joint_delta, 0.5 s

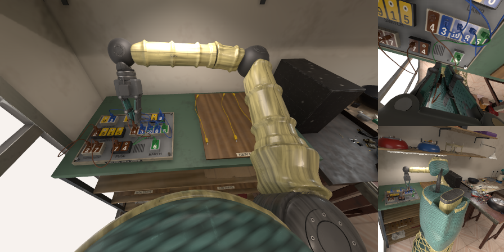R joints 104 31 92 109 131 92 99, 555 29 178, -42 13 -90, -33 -94 1, 11. Torso joints 493. Base. Head -22 46. Camera 124 -31 523, 64 -26 -72, -38 -93 0

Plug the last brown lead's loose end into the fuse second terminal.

R428429481421508474459489 T502 B500500500 E501500
